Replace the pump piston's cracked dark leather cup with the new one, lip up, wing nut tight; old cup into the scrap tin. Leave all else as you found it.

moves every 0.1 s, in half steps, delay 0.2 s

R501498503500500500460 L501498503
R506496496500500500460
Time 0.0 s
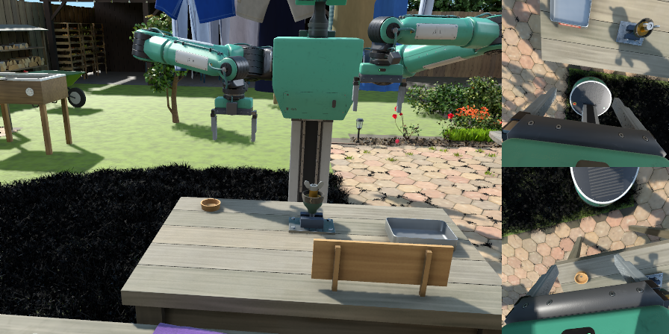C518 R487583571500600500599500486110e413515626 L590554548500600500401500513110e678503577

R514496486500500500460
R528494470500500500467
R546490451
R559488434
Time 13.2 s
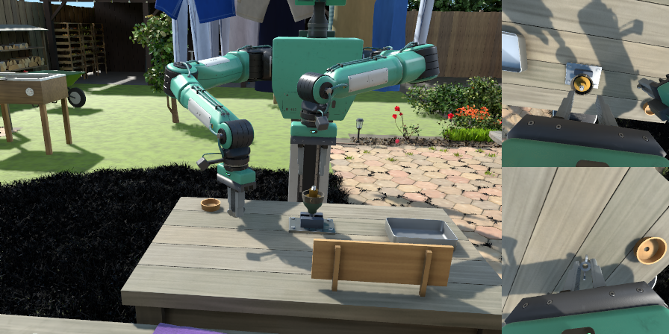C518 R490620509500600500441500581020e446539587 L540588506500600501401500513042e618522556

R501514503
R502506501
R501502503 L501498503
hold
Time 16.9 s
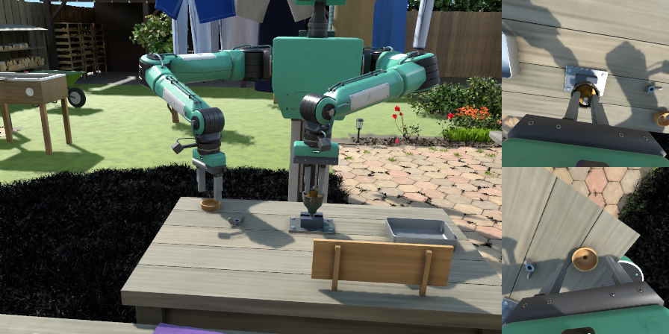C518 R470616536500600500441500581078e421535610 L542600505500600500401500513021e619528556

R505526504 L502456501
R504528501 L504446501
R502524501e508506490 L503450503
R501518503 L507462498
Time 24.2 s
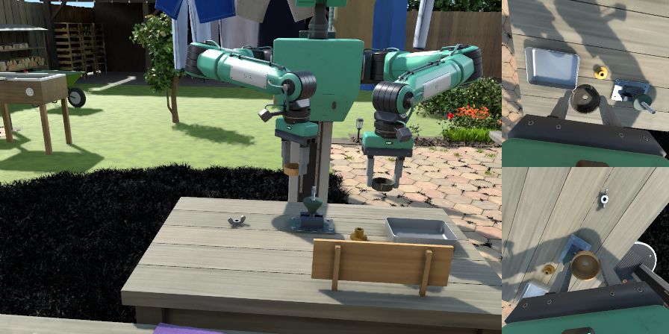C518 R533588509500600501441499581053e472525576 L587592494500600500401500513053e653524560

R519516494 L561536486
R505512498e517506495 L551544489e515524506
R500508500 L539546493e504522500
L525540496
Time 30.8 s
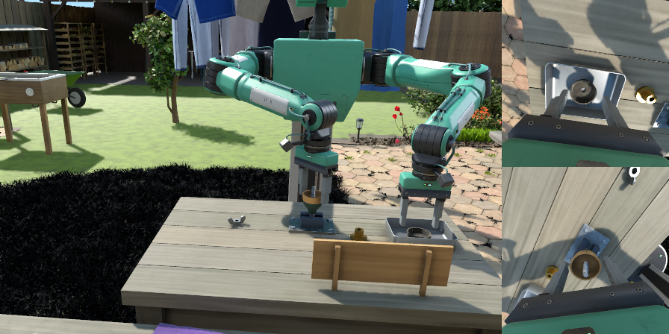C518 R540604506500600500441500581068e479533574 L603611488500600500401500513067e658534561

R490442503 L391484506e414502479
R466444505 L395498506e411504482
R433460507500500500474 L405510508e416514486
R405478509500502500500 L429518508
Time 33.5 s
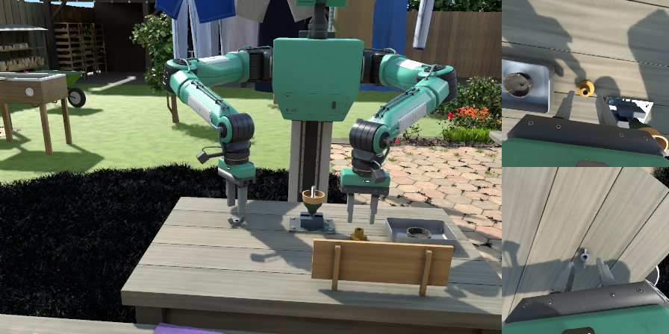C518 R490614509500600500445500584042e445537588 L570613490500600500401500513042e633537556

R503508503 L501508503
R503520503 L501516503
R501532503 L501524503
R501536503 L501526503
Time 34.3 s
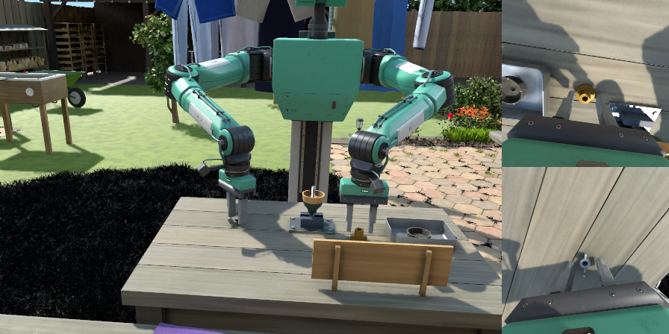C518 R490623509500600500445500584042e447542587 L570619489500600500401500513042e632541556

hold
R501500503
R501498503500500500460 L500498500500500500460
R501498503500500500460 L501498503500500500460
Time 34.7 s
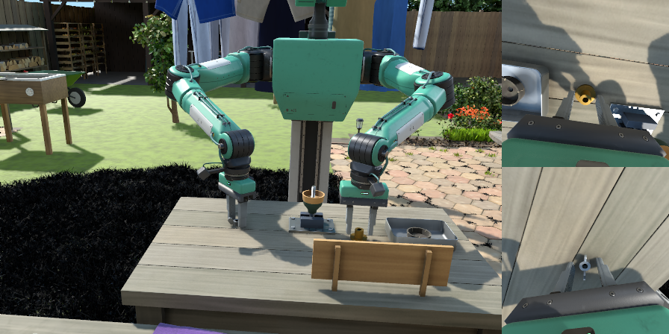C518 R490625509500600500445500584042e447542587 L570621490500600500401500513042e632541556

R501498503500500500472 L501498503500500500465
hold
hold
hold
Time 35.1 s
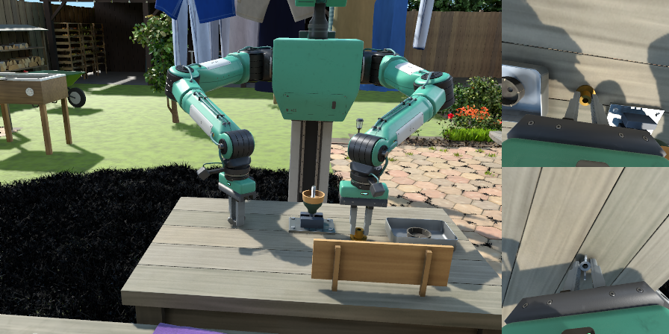C518 R490625509500600500445500584020e447542587 L570621490500600500401500513021e631542556

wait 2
L501484503
L501468503
L499442504e500468500
L493420508
L482402513
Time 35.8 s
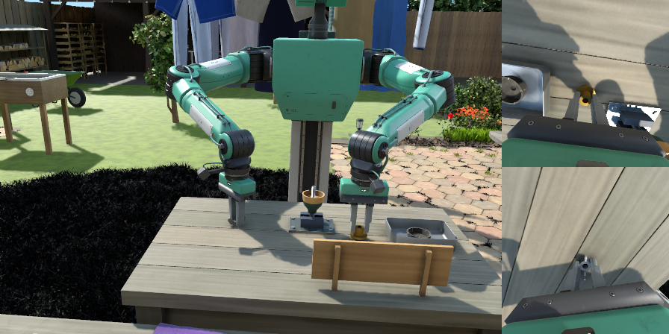C518 R490625509500600500445500584020e447542587 L570618490500600500401500513021e632540556

L472398519
L454400526e474452501
L440414535e461456501
L426436545e452466502
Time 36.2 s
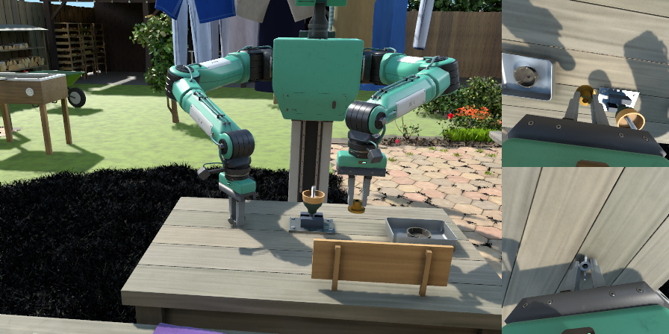C518 R490625509500600500445500584020e447542587 L566599492500600500401500513021e633530556

L420456549
L426486545
L442506536
L466518522
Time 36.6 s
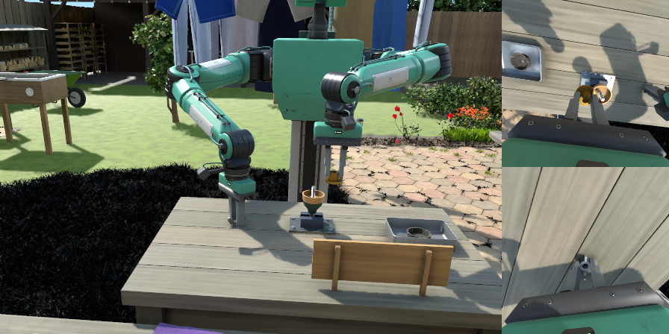C518 R490625509500600500445500584020e447542587 L549585501500600500401500513021e623521556

R502496501 L487520512
L498516506
L501508503
hold
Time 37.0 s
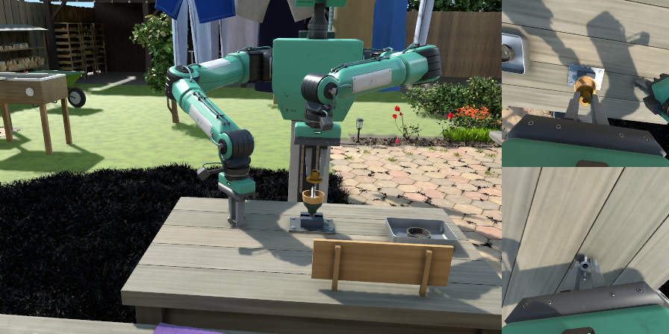C518 R490625509500600500445500584020e447542587 L542589505500600501401500513021e620524556

R501498503
hold
hold
L503500503
L504502501
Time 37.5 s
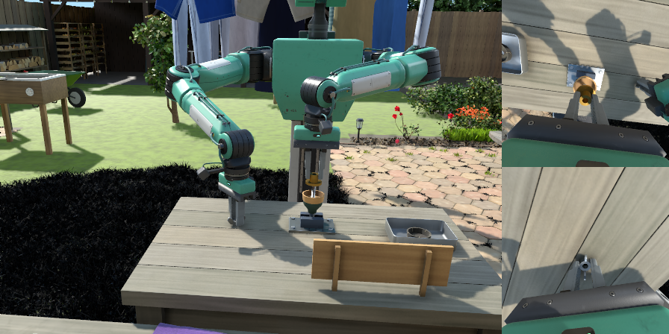C518 R490625509500600500445500584020e447542587 L542590505500600500401500513021e619524556

L504506501
L501506503
L501508503
L501508503
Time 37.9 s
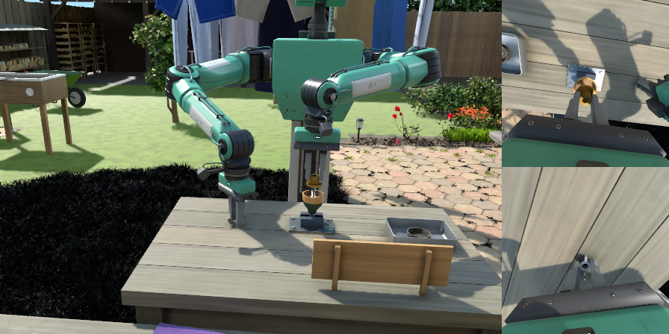C518 R490625509500600500445500584020e447542587 L542591505500600500401500513021e620525556

L503508503
L503508503e493500502
L503508503e491500501
L501506503e492510499
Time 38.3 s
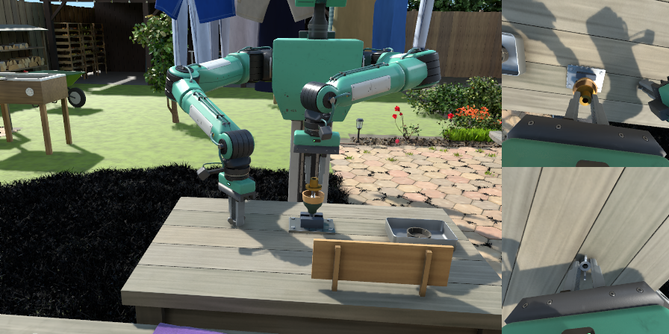C518 R490625509500600500445500584020e447542587 L542593505500600500401500513021e619526556

L501506503
L501508503
L503510503
L503508503
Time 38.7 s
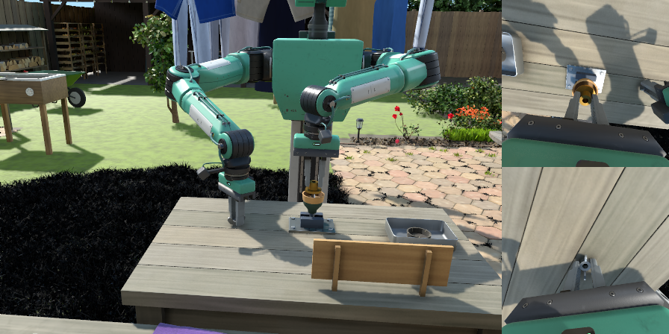C518 R490625509500600500445500584020e447542587 L542595505500600500401500513021e619526556

L504506501
L502506501
L501508503
L501508503
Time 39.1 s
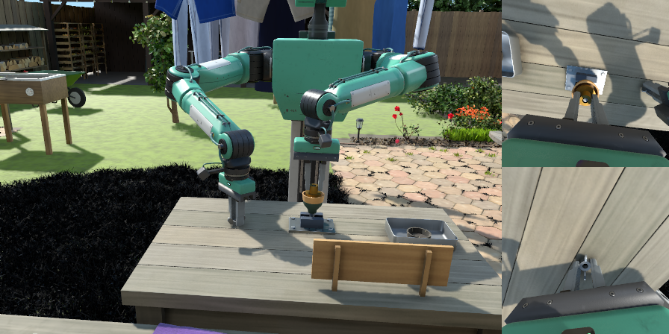C518 R490625509500600500445500584020e447542587 L542598505500600500401500513021e619527556

L501508503
L501508503
L503506503
hold
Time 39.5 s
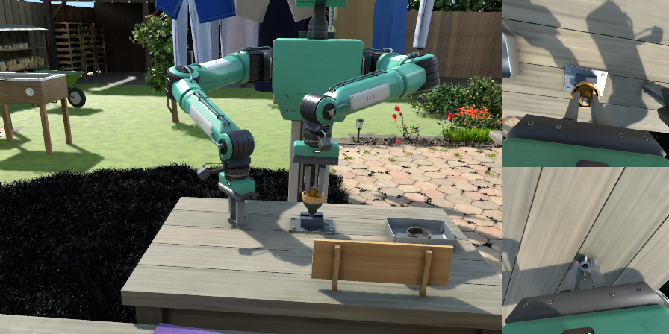C518 R490625509500600500445500584020e447542587 L542600505500600500401500513021e619529556

hold
hold
L501500503500500500517
hold
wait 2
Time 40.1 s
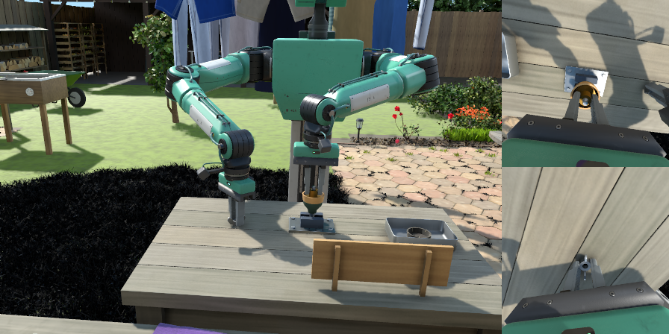C518 R490625509500600500445500584020e447542587 L542600505500600500401500513024e619529556

R501490503 L501492503
R501480503 L501482503
R504462501 L504466501
R509442503 L508452501
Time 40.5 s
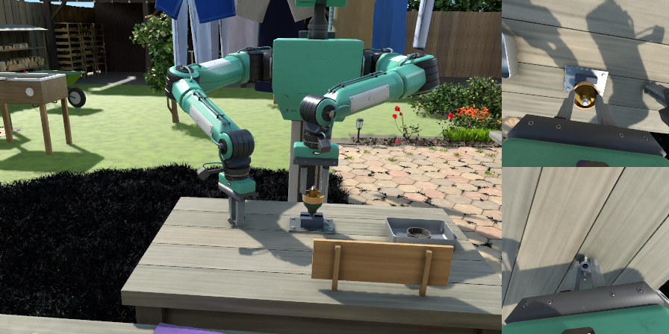C518 R490624509500600500445500584020e447542587 L542600505500600501401500513038e619529556

R518422503 L526442499e515470501
R532410499 L553438496e540466502
R549410499 L580444491500500500540e563472504
R563418498 L596458489500500500540e573482506
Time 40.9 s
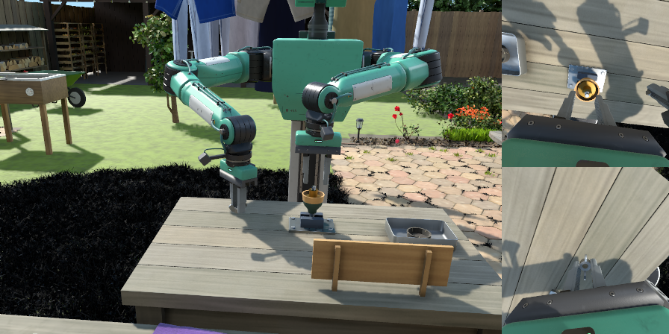C518 R492613509500600500445500584020e446537587 L544591505500600500401500513038e621524556

R575430498 L603472487500500500540e578486510
R584442497 L605482488500500500536e577492511
R593454496 L605488488e575496515
R598466496e574482468 L606494490
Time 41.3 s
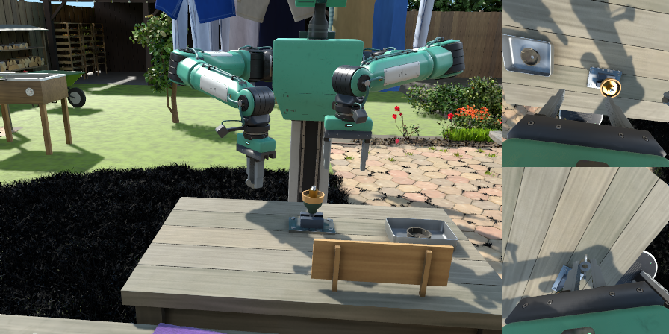C518 R504596508500600500445500584020e452528584 L563582502500600500401500513085e638518557

R598480496 L604502490
R598492496 L605506488
R584504497 L596512489
R565512498 L583516490e545512517
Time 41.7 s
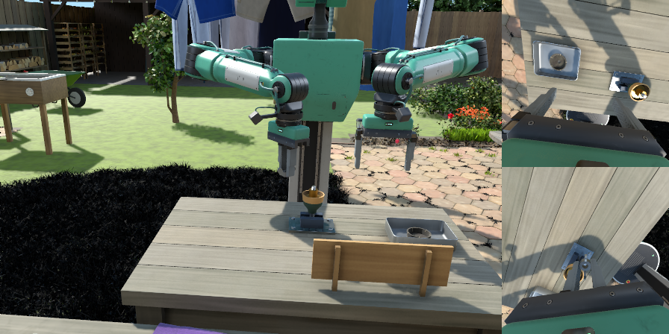C518 R528588507500600500445500584020e470524577 L588581499500600500401500513110e659518563

R538514501 L562514495e530508511
R518516503 L539510499
R506514502 L519508501
R501512503
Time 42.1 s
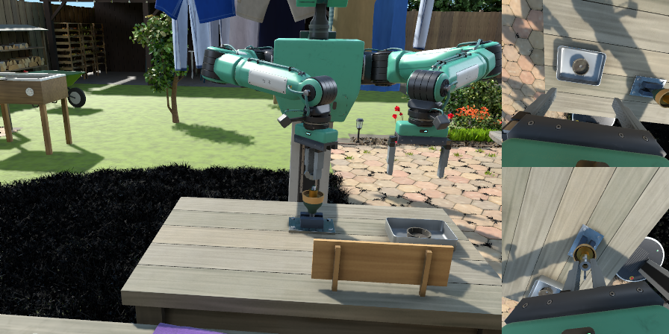C518 R540591506500600500445500584020e478527574 L605585497500600500401500513110e668520566

hold
R497500503
hold
hold
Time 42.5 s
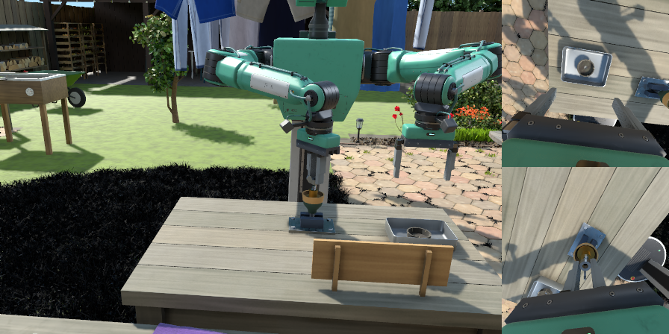C518 R541594506500600500445500584020e478528574 L607586497500600500401500513110e668521566

hold
R499498502
hold
L497496503
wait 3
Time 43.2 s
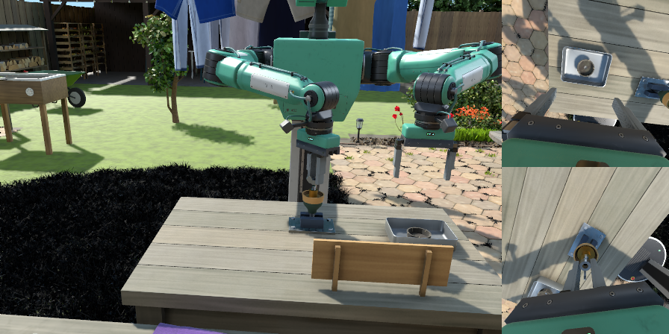C518 R541594506500600500445500584020e478528574 L607586497500600500401500513110e668521566

R497502503
R494504504
R497506503
R497508503
R499508504
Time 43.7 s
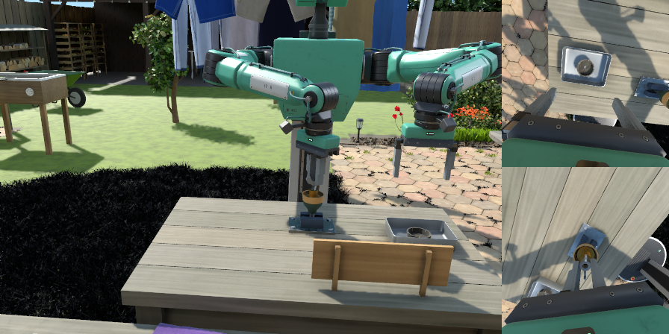C518 R540594506500600500445500584020e478528574 L606586497500600500401500513110e668521566

R499506504
hold
R499500502500506500500
R499502502500536500500e509498499
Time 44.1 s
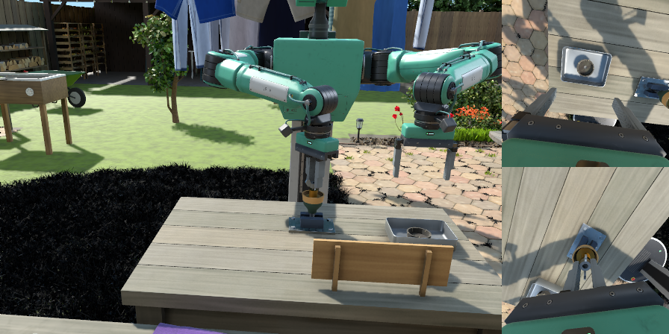C518 R540596506500600500445500584020e478529574 L606586497500600500401500513110e668521566

R499502502498568499500
R499502502500590500500
R499502502500604500500e509498499
R499502502500608500500
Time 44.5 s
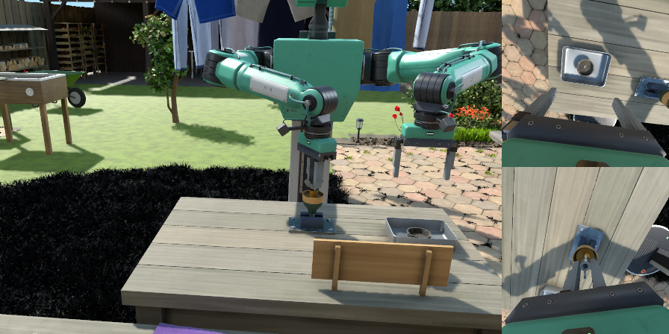C518 R540596506500600500468500595020e478528574 L606586497500600500401500513110e668521566

R499502502501608498500
R497502501499608497500e505500498
R497502501498602499500
R497502501500566500500
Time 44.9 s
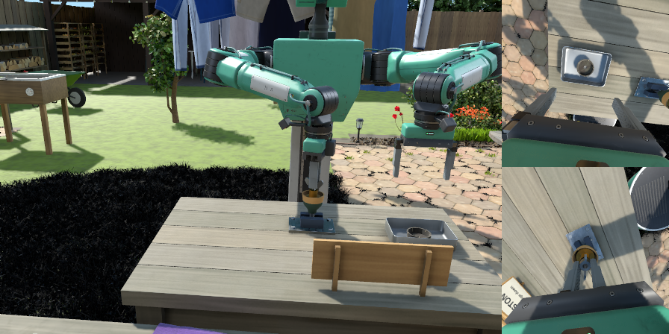C518 R540596506500600500544500590020e479528574 L606586497500600500401500513110e668521566

hold
L497498501
hold
R499498502
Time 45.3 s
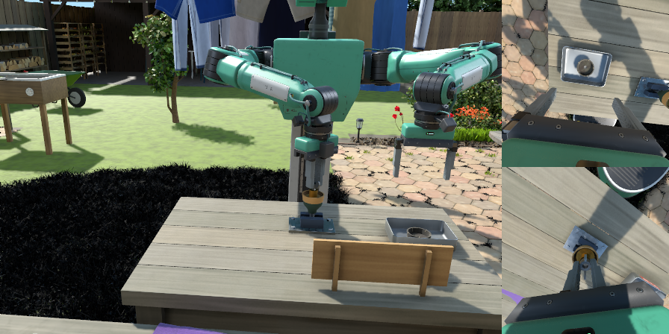C518 R540596506500600500581500559020e479527574 L606586497500600500401500513110e668521566

hold
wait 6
R499498504500500500530
hold
hold
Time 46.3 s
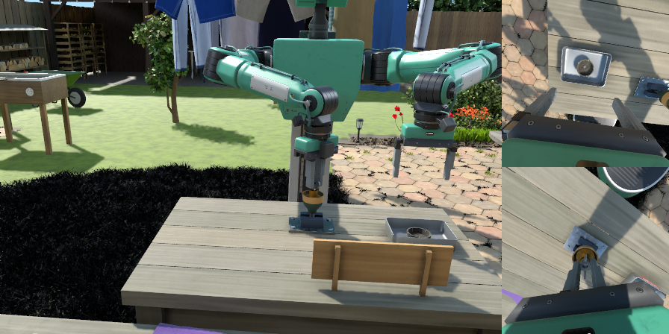C518 R540596506500600500581500559020e479527574 L606586497500600500401500513110e668521566

hold
hold
R496496492
R496494475
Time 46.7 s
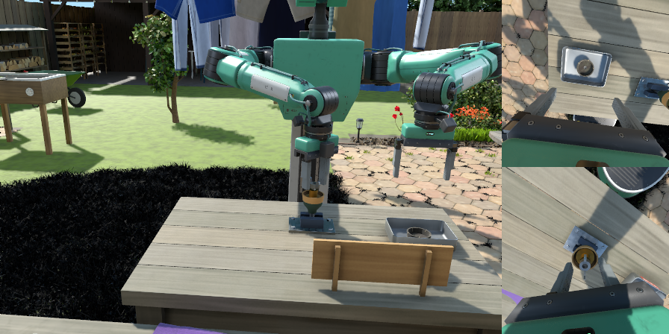C518 R540596506499600500581500559050e479527574 L606586497500600500401500513110e668521566

R496496464498496499500
R498496461498490499500
R486498463498484499500
R470498472500480500500
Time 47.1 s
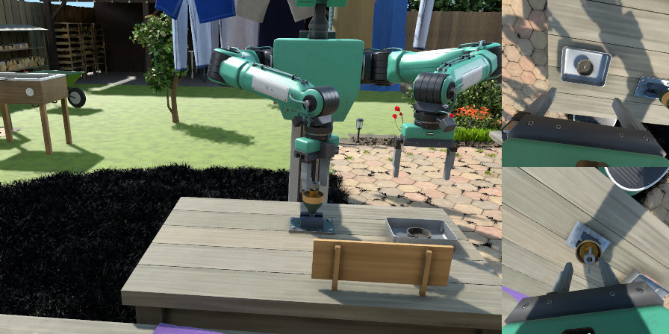C518 R540596501500600500580500560050e482528573 L606586497500600500401500513110e668521566

R455498494500480500500
R447498517500480500500e456494509
R456500537498478499500
R477498551499478502500
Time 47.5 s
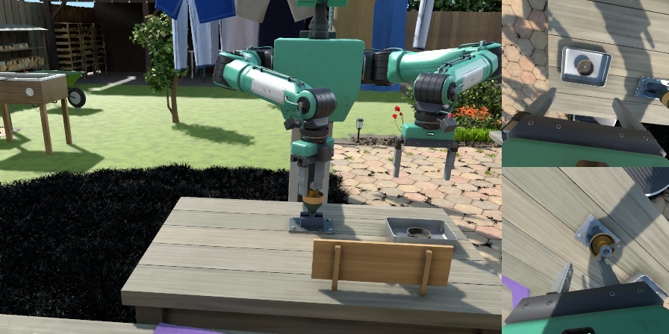C518 R535596495500600501571500570050e484530573 L607586497500600500401500513110e668521566

R507498550500478500500
R534498534500478500500
R553500513502478501500
R563498491502478501500
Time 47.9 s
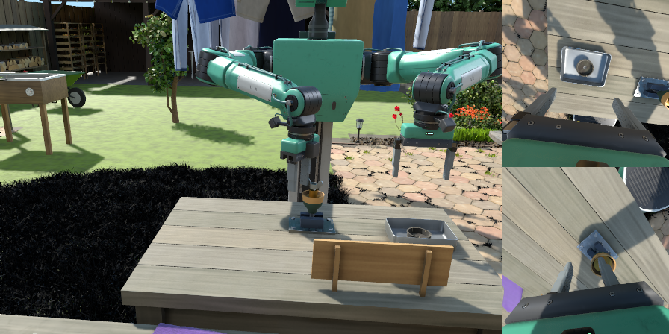C518 R530596503500600499559501580049e473527575 L606586497500600500401500513110e668521566

R554498469500478500500
R536498454498480499500e580516485
R507498453498480499500e564514488
R476498461498478499500e531512497
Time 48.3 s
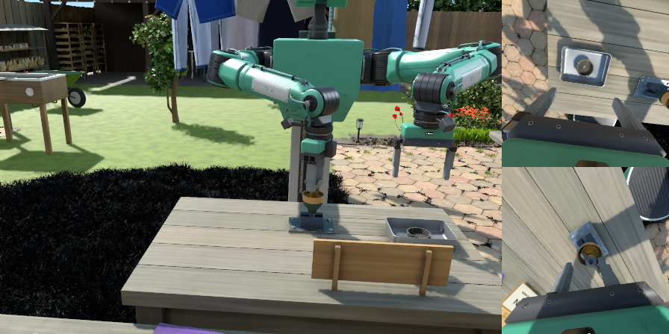C518 R541596501499600500545500589050e483529573 L606586497500600500401500513110e668521566

R453498483498478499500e494510498
R444500507500480500500e461502507
R454498528500480500500
R469498544500478500500
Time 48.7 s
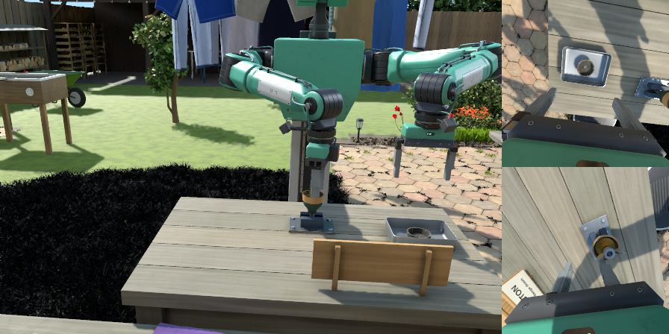C518 R538596494500600500529500596050e486530572 L606586497500600500401500513110e668521566

R501498549500478500500
R533498544500480500500
R556498527500478500500
R566498505500478500500
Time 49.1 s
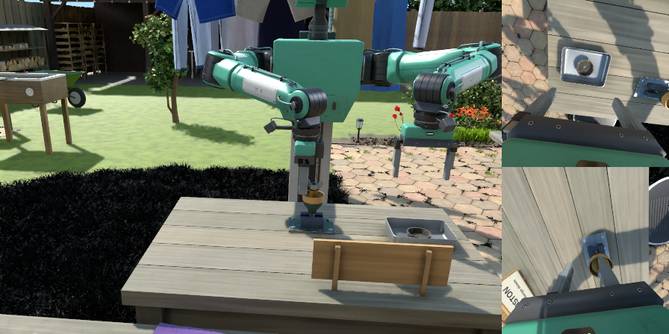C518 R533596500500600500515500599049e477529574 L606586497500600500401500513110e668521566

R560500482500478500500e576512485
R539500463500478500500e582512486
R507498458500480500500
R479498460498480499500
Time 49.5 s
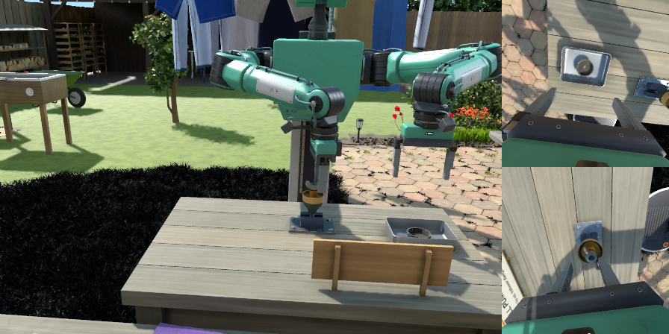C518 R545597501500600500499500600050e486530572 L606585497500600500401500513110e668521566

R456498475498480499500
R444498496498478499500
R451498518498478499500
R466498539500480500500
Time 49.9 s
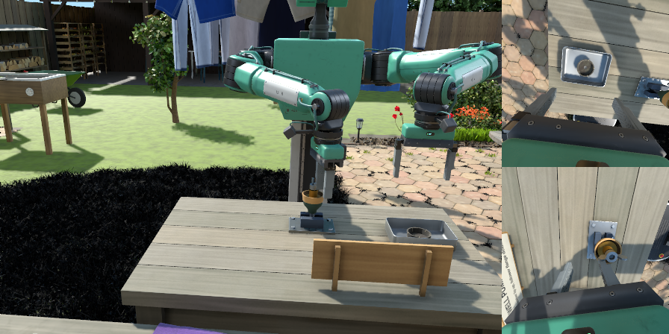C518 R543597493500600500483500599050e492532572 L606586497500600500401500513110e668521566

R498498551500480500500e464488506
R525498552500478500500e487490501
R549498542500478500500
R562500523502478501500
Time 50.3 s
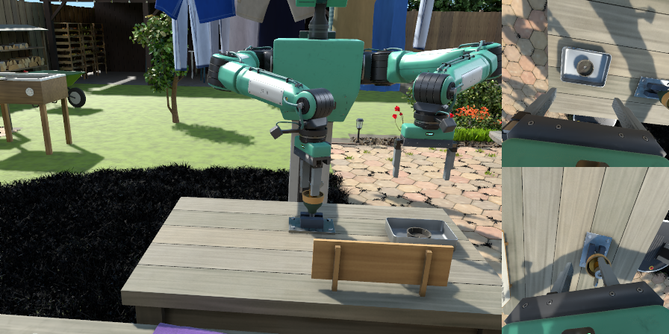C518 R537597500500600500466501594049e480529573 L606586497500600500401500513110e668521566

R558500498502478501500
R542498473500478500500
R513498458498480499500
R485498454498480499500
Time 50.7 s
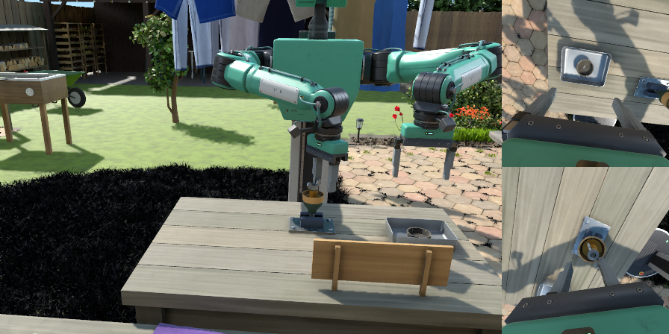C518 R548597503499600500451499587051e490531572 L606586497500600500401500513110e668521566

R461498466498480499500
R447498487498478499500
R449498511500478500500e460494504 Le493506495
R465498536500478500500
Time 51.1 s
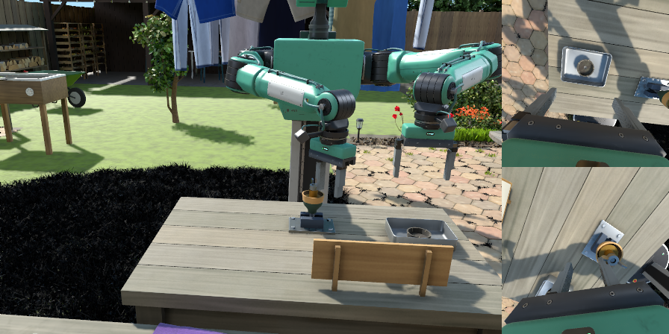C518 R547597495500600500440500580050e494533571 L607586497500600500401500513110e668521566

R491498554500478500500
R513498562500478500500
R532498552500482500500
R539498534500486500500
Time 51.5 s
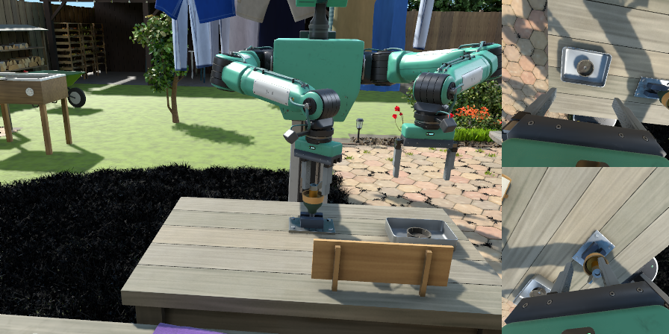C518 R541597502500600500426500567049e480531573 L606586497500600500401500513110e668521566

R516500514502490501500
R477502498
R459500491e486498503
R470500495e493498502
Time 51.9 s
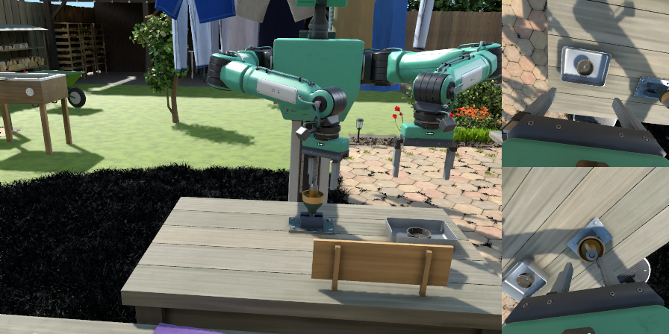C518 R545597507500600500420500560050e480531573 L607586497500600500401500513110e668521566

R487498501
R497498503
hold
hold
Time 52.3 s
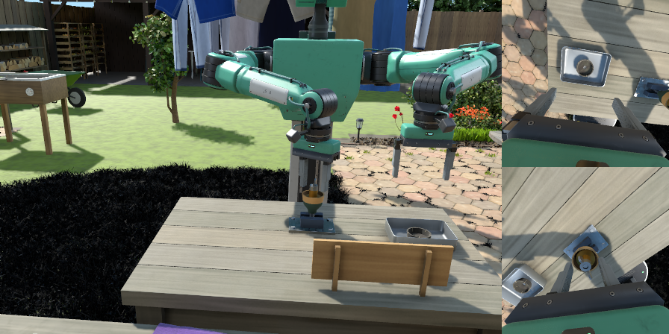C518 R540598506500600500420500560050e478530574 L606586497500600500401500513110e668521566

hold
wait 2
R496498505
hold
hold
